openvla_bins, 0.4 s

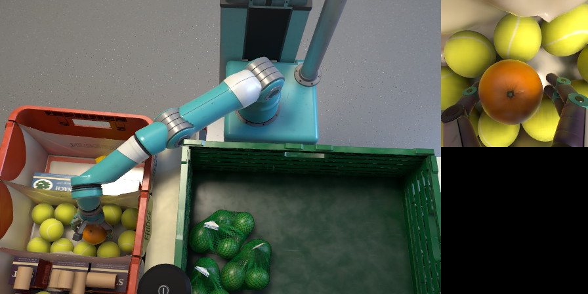R -371 246 1251, -15 64 76, -97 -26 3, 84, tips 0 -50 122, 10 49 123, -10 48 123. Camera 1875, 1 -37 -93

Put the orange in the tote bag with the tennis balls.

131 109 96 115 128 113 203 128 128 128 128 128 128 128 128 128
